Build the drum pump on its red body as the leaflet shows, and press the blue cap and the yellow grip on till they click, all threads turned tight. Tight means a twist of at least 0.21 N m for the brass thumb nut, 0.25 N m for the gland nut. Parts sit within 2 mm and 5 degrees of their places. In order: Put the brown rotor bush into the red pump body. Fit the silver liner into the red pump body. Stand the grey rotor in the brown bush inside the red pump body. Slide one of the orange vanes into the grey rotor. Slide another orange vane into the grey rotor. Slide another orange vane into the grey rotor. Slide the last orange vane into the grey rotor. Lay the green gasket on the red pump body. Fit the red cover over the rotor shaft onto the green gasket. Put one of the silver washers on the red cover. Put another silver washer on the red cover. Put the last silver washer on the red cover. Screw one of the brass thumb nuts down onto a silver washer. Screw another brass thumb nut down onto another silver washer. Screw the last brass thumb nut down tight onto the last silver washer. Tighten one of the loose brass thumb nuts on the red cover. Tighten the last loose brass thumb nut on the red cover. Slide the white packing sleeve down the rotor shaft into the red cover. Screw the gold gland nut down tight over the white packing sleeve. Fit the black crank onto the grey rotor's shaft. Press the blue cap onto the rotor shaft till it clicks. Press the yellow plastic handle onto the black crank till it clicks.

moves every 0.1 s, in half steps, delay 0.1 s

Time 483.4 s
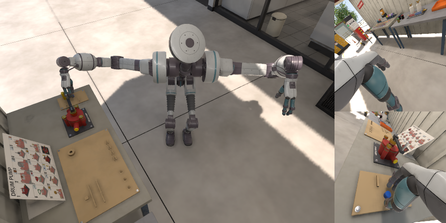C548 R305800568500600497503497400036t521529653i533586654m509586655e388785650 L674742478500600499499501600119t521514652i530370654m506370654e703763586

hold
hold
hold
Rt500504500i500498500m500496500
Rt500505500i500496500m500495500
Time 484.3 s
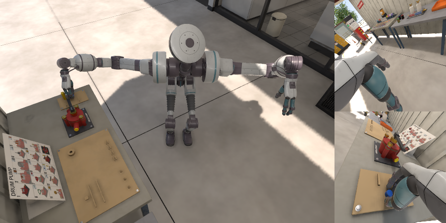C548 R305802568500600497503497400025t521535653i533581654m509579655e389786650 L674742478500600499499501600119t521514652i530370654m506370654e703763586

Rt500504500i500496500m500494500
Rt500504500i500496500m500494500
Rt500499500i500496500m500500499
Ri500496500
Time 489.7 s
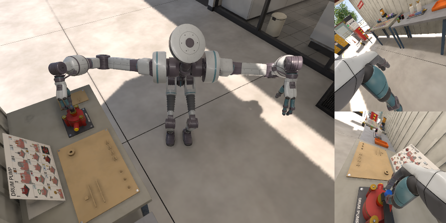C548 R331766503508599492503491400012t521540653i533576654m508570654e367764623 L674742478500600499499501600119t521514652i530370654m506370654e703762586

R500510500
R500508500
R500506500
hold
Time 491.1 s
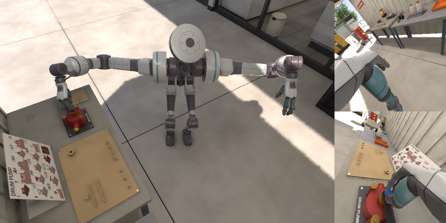C548 R331769503507599491503491400010t521542653i533576654m508568653e368765624 L674742479500600499499501600119t521514652i530370654m506370654e703762586

R498530500
R500532498
R501530496
R499530494t506534485m501495498
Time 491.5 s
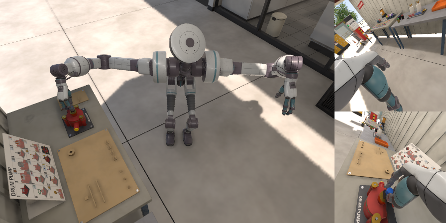C548 R331770504508599491502490400001t520546651i536578655m506558648e368766625 L674742479500600499499501600119t521514652i530370654m506370654e702763586

R499528494
R497504495502500500500
R499504494
hold
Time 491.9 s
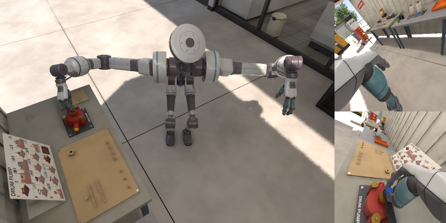C548 R331770504508599491502491400001t519546651i536578655m507558648e368766625 L674742479500600499499501600119t521514652i530370654m506370654e703763586

hold
hold
hold
R503504494
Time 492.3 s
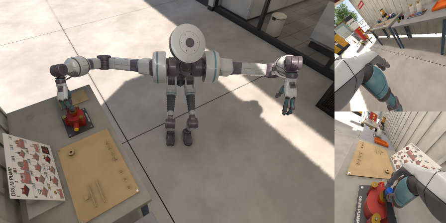C548 R331771504508599491502491400001t519546651i536578655m507558648e368766624 L674742479500600499499501600119t521514652i530370654m506370654e703762586

R503500494
hold
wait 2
R500500498500500500500
hold
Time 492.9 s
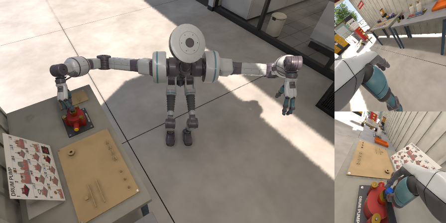C548 R331770504508599491502491400001t519546651i536578655m507558649e368766624 L674742479500600499499501600119t521514652i530370654m506370654e703762586

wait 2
R500500500
hold
R500500498
hold
R500500500500500500500
hold
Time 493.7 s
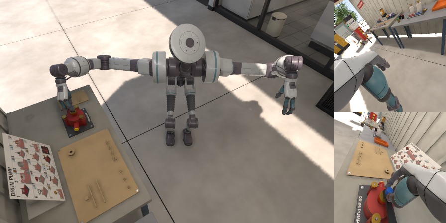C548 R331770504508599491502491400001t519547651i537578655m507558649e368766625 L674742478500600499499501600119t521514652i530370654m506370654e703762586

Rm500496497
Rt507532484
Rt505525489i495482494m500497497
R501500496t502509496i498493498m500499499
R503500492502498502500t501498500i501500500m499501501
Ri500501500m499502501
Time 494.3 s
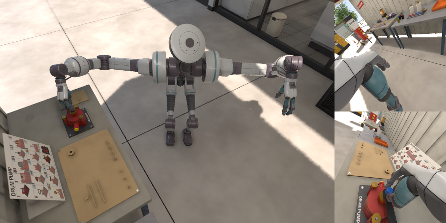C548 R331770504508599491502491400002t519546651i536579655m507559648e368767625 L674742478500600499499501600119t521514652i530370654m506370654e703762586

Rt500499500m500502501
Ri499501500m500503501
Rt500499500i500503500m500504501
R502490498t501495500i500506499m500513502
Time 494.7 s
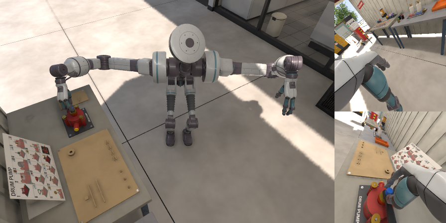C548 R331770504508599491503491400007t519543651i536580655m506560649e368766624 L674742478500600499499501600119t521514652i530370654m506370654e703762586

R502480498t501489501i499507499m501524504
R502476498t502487502i498507500m501529505
R502478498t501492501i498503500m504523503
R500486500t501497501i498500500m502506502
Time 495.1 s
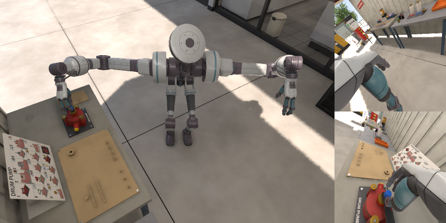C548 R331767503508599491503491400035t521532653i535588655m507586653e367766623 L674742478500600499499501600119t521514652i530370654m506370654e703762586

Ri499498500m501497501
Ri499497500m500494500
Ri500498500m500496500
R498500502t500498500i500501500m500501500
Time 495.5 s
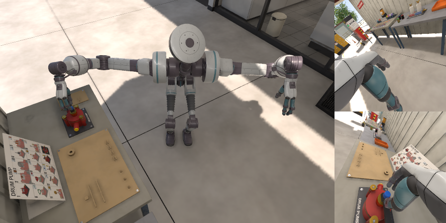C548 R331765503508599492503491400035t521531653i534586655m509586654e367765622 L674742478500600499499501600119t521514652i530370654m506370654e703762586

R487494516500502500500t500497500i500503500
R474486534502506500500
R463480551502508502500m500501500
R460476558502506502500e507494519
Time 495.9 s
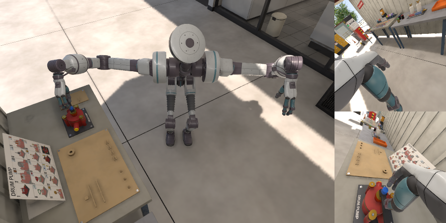C548 R327763508507599492500492400039t521528653i534588655m509588654e368765623 L674742478500600499499501600119t521514652i530370654m506370654e703763586

R465478551502504502500
R473484540502504502500
R466486545502506500500
R456486560502508500500
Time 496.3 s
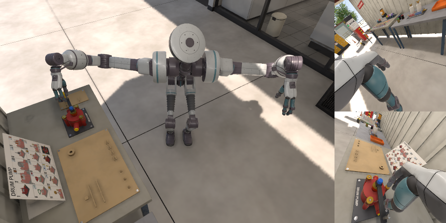C548 R320759519505600492497493400040t521528653i534588655m509588654e369765627 L674742478500600499499501600119t521514652i530370654m506370654e702762586

R457490562502506502500
R463498553502506502500
R468508543504506503500e509498520
R469516541504508503500e511500522
